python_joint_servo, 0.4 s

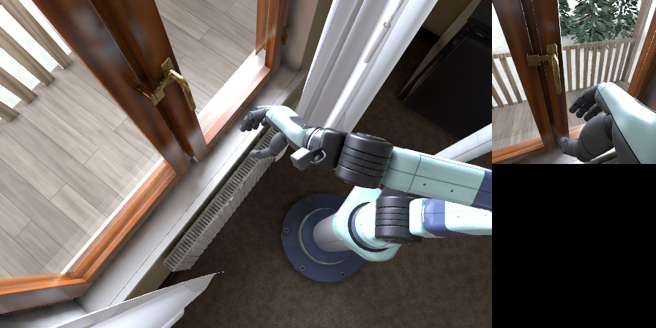R joints 61 -22 -2 103 -30 47 82, 161 -404 1261, 46 -45 -76, -57 -81 14, 41, tips 15 19 124, 21 75 125, 4 75 125, -12 76 122, -28 78 109. Camera 352 -268 1895, -22 -17 -96, -61 80 -1
arm.servo_j([1.065, -0.379, -0.041, 1.790, -0.525, 0.826, 1.434])
arm.gripper.move(0.041)
arm.move_thumb(0.015, 0.019, 0.124)
arm.move_index(0.021, 0.075, 0.125)
arm.move_middle(0.004, 0.075, 0.125)
arm.move_ring(-0.012, 0.076, 0.122)
arm.move_little(-0.028, 0.078, 0.109)

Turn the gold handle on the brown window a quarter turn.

arm.servo_j([1.238, -0.168, 0.068, 1.697, -0.731, 0.804, 1.909])
arm.gripper.move(0.042)
arm.move_thumb(0.015, 0.019, 0.125)
arm.move_index(0.021, 0.076, 0.125)
arm.move_middle(0.004, 0.075, 0.124)
arm.move_little(-0.027, 0.078, 0.110)
